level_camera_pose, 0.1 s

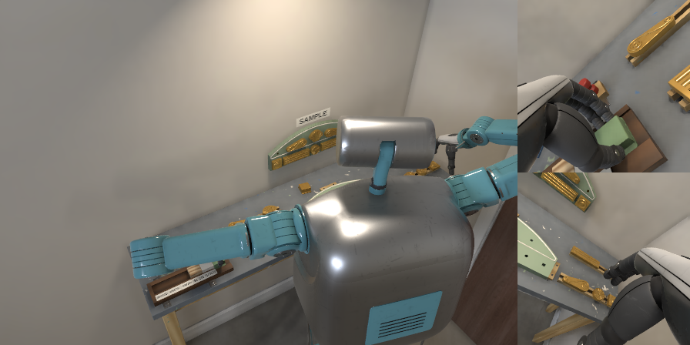R 604 912 1095, 0 100 0, -23 0 97, 96, tips 15 -12 123, 21 106 124, 4 106 125. L -190 1114 857, 3 100 1, 48 0 -88, 30, tips 15 -23 124, 24 -68 126, 7 -69 125. Base. Camera 1151, -3 65 76, 100 4 0
R651728524500600500477500597096t500500500i500500500m500500500 L453779464503600501548500412030t500500500i500500500m500500500 B500500500

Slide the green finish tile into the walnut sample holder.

L448779462503600501548499412015t502479494i498512497m499511496
